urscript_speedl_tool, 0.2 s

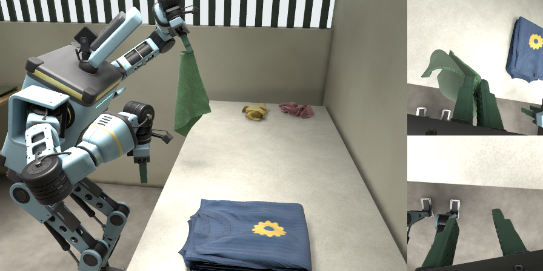R -188 577 967, 1 100 0, 15 0 -99, 44. L -53 263 1392, 41 85 -33, -14 -30 -95, 7. Base. Camera 1540, 0 41 91, 100 0 0

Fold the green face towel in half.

speedl(in_tool([0.000, 0.000, 0.000, 0.00, 0.00, 0.00]), a=5) # right
rq_move(152) # right
speedl(in_tool([0.000, 0.000, 0.000, 0.00, 0.00, 0.00]), a=5) # left
rq_move(241) # left
set_base([-0.011, -0.016, -0.02])
